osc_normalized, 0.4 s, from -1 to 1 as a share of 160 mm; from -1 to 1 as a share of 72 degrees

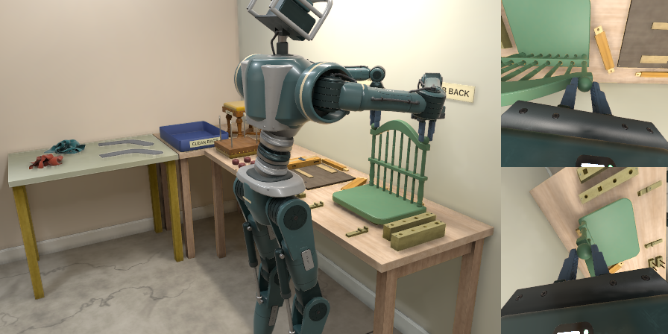R 564 -141 318, -1 1 -100, -98 22 1, 26. L 565 136 320, 0 0 -100, 21 98 0, 26. Base. Camera -763 -1311 765, 43 85 -31, 89 -46 -3

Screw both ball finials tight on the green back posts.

[0.000, 0.001, 0.019, 0.006, -0.002, 0.378, 0.26, -0.001, 0.001, 0.011, 0.001, -0.001, 0.312, 0.26, 0.000, 0.000, 0.000]
